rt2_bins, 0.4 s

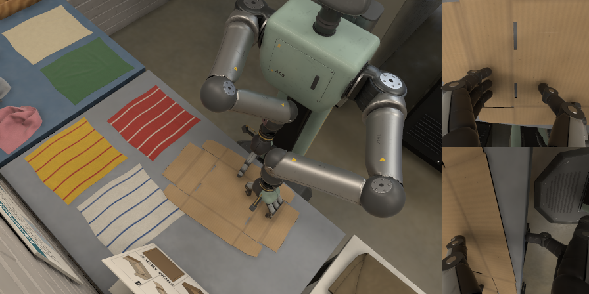R 270 1 -12, 27 0 -96, -96 0 -27, 99, tips 0 -94 133, 23 103 129, 0 23 130, -23 103 129. L 397 119 21, 0 1 -100, -2 -100 -1, 81, tips 0 50 145, 23 -48 147, 0 -48 146, -23 -49 147. Base. Camera 917 223 1202, -44 -25 -86, -61 78 8

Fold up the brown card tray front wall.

0 128 128 128 128 128 128 55 128 128 128 128 128 128 128 128 128 128 128 128 133 129 134 128 128 128 26 128 140 128 128 117 128 128 117 128 128 117 128 128 128 128
